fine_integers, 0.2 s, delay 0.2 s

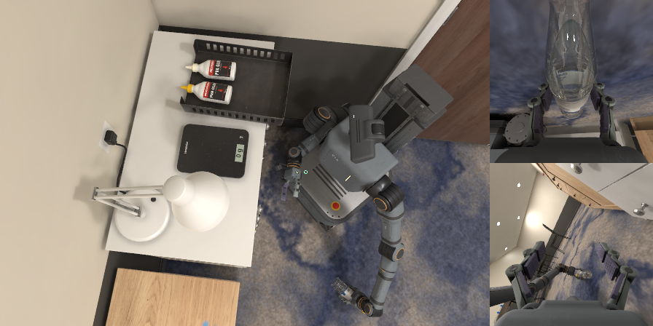R 326 -58 354, 75 66 5, 33 -31 -89, 92. L 352 498 30, 6 -42 -90, 99 13 0, 57. Camera 721 95 2077, -19 -23 -95, -78 62 0
32570,-5762,35374,-15835,3042,-10424,9205,35241,49790,3023,18369,20863,-4065,5735

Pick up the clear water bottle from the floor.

32545,-5784,35393,-15826,3040,-10428,9205,35202,49781,8092,18376,20839,-4049,5185
